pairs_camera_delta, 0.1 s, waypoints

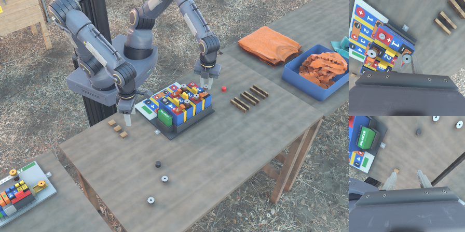R -177 4 1378, 1 69 72, -17 71 -68, 57. L 146 -141 1574, 0 69 72, 94 25 -24, 24. Base. Camera 1213, 0 -69 -72

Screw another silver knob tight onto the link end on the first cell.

R: position x=+0 y=+0 z=+0 rotation rx=+0.1 ry=-0.5 rz=-0.2 | L: position x=-2 y=+10 z=+9 rotation rx=+0.1 ry=+0.0 rz=+0.0 grip=-23 | base forward=+0 left=+0 turn_left=+0.0
